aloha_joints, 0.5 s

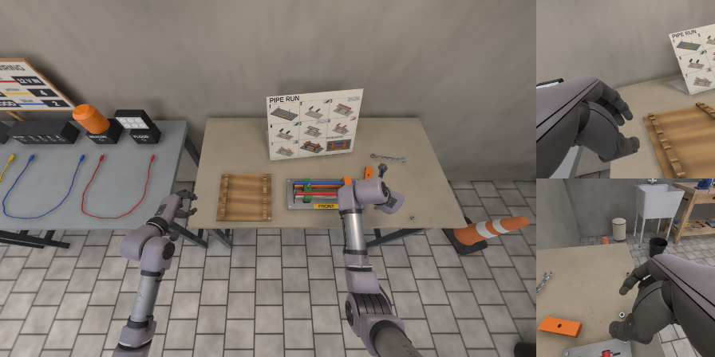R joints 14 4 86 -38 -89 126, 516 -431 153, 51 -17 -84, -45 -89 -9, 26, tips 15 18 125, 23 75 126, 5 43 74, -11 40 66, -27 38 59. L joints -13 17 116 28 -42 18, 475 273 153, 35 -41 -84, -94 -15 -31, 26, tips 15 -26 124, 22 -67 125, 5 -68 125, -11 -40 66, -27 -37 60. Torso joints 608. Base. Head 0 63. Camera 223 0 853, 45 0 -89, 0 -100 0
[-0.235, 0.293, 2.032, 0.480, -0.729, 0.313, 0.27, 0.015, -0.026, 0.124, 0.022, -0.067, 0.125, 0.005, -0.068, 0.125, -0.011, -0.040, 0.066, -0.027, -0.037, 0.060, 0.243, 0.073, 1.494, -0.664, -1.558, 2.193, 0.27, 0.015, 0.018, 0.125, 0.023, 0.075, 0.126, 0.005, 0.043, 0.074, -0.011, 0.040, 0.066, -0.027, 0.038, 0.059, 0.608, 0.000, 0.000, 0.000, -0.001, 1.099]

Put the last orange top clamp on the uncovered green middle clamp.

[-0.245, 0.300, 2.037, 0.481, -0.727, 0.318, 0.27, 0.015, -0.026, 0.124, 0.023, -0.067, 0.125, 0.005, -0.068, 0.125, -0.012, -0.040, 0.065, -0.027, -0.037, 0.060, 0.234, 0.072, 1.501, -0.663, -1.560, 2.192, 0.27, 0.015, 0.018, 0.125, 0.023, 0.075, 0.126, 0.005, 0.043, 0.074, -0.011, 0.040, 0.066, -0.027, 0.038, 0.059, 0.608, 0.094, -0.024, 0.004, -0.001, 1.099]
